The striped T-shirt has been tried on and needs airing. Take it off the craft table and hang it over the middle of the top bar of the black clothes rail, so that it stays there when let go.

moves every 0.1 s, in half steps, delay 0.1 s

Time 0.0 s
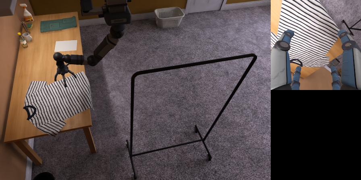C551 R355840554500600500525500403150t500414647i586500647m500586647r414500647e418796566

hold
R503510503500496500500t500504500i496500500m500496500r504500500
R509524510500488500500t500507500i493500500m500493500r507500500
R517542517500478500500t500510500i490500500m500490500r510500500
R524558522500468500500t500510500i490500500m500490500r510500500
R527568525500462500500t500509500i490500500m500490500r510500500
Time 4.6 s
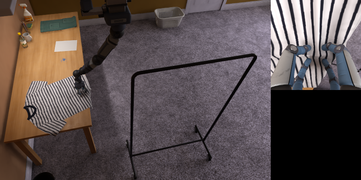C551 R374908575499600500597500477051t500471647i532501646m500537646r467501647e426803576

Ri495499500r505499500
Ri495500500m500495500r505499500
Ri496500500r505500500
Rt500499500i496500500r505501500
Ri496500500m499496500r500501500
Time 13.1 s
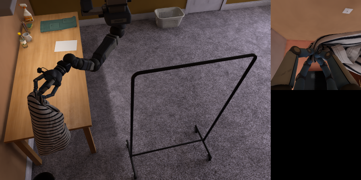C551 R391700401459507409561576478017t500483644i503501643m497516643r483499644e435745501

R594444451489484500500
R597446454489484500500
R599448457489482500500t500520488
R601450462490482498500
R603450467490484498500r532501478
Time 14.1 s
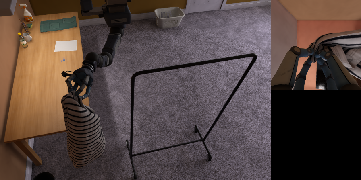C551 R442674381485491401569571484017t500483644i502501643m496516643r483500644e459724493

R523490496
hold
hold
hold
hold
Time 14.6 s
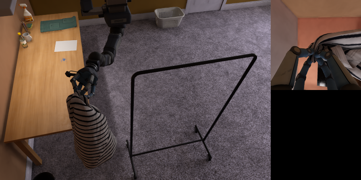C551 R449671380489490401570570485017t500483644i502501643m496516643r483500644e461721492

R500500500497500501500
hold
hold
hold
hold
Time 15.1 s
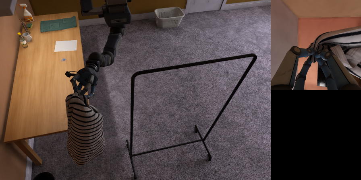C551 R449671380489489401569570484017t500483644i502501643m496516643r483500644e461722492

B498500501
B492499504
B483497508
B474496511
B466495515
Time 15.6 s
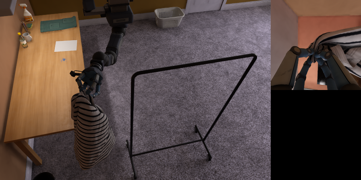C551 R456671382490489401570570486017t500483644i502501643m496516643r483500644e466722494

B459493518
B452492521
B446491524
B441490526
B438489528
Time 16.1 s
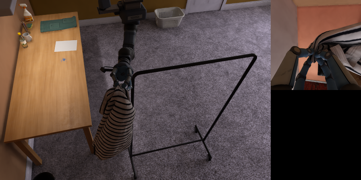C551 R495671392498489401571570491017t500483644i502501643m496516643r483500644e493722504

B435488529
B433488530
B432488531
B432488531
B433488530
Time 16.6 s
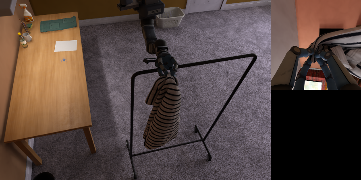C551 R549671413509489401571570499017t500483644i502501643m496516643r483500644e534722523

B435489529
B438490527
B443491525
B449491523
B455492521
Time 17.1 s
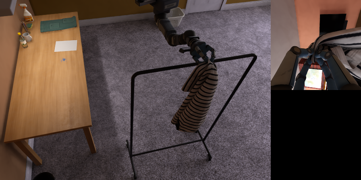C551 R593671435519489402571570506017t500483644i502501643m496516643r483500644e572722545

B461493518
R500498500 B468495514
B476497510
B485498507
B493499503
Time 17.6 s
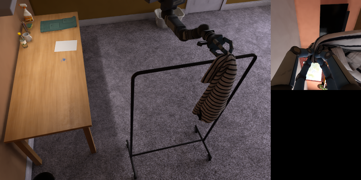C551 R622671452525489404570570511017t500483644i502501643m496516643r483500645e592722560

hold
hold
hold
hold
hold
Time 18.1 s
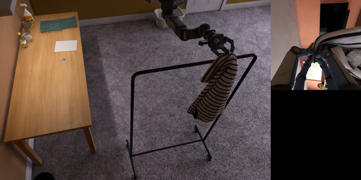C551 R622671453526489404570570511017t500483644i502501643m496516643r483500645e594722562

hold
hold
hold
hold
hold
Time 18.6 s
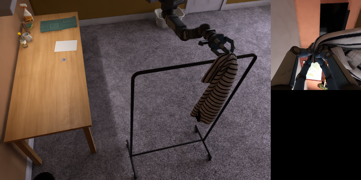C551 R623671453526489404570570511017t500483644i502501643m496516643r483500645e594722562

hold
hold
hold
hold
hold
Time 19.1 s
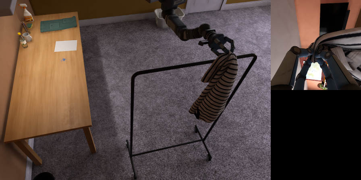C551 R623671453526489404570570511017t500483644i502501643m496516643r483500645e594722562

R496492511498500499500
R492482525494500500500
R489472539490500498500
R486468552488500497500
R479466569486500497500
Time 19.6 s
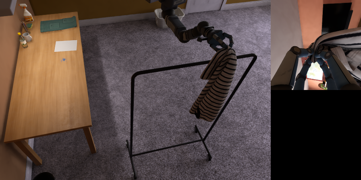C551 R621667459525484405571570507017t500483644i502501643m496516643r483500645e594726561

R476466583484500496500
R472472592486500497500
R473482597489500496500
R473494597
R475504596
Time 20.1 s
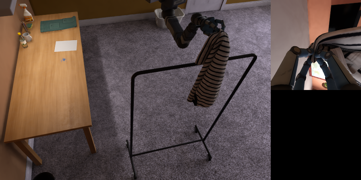C551 R614660484524473407573568499017t500483644i502501643m496516643r483500645e593739562

R474518593
R475532591
R476542587r533500477
R479554580
R484572562
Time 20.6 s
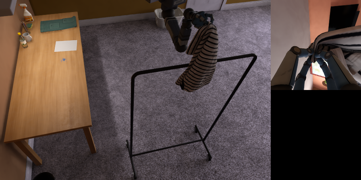C551 R607667509524472407574568499017t500483644i502501643m496516643r483499645e593750563

R490586541502500501500
R495594524506500502500
R497598514509500504500t500520487
R498600510511500504500
R499602508513500505500
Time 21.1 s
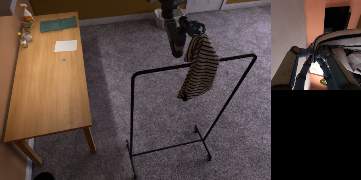C551 R605692518524477406572569502017t500483644i502501643m496516643r483499645e590771571

R499602504516500504500
R499600502516500504500
R499600502516500504500
R500600500516500504500
R500600500517500505500
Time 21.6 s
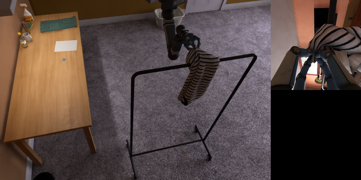C551 R604720519525492404570571512017t500483644i502501643m496516643r484499645e587791585

R500600500519500505500
R502600501521498506500
R503602499521500506500
R501600496523500507500t500520488
R498598495526500506500
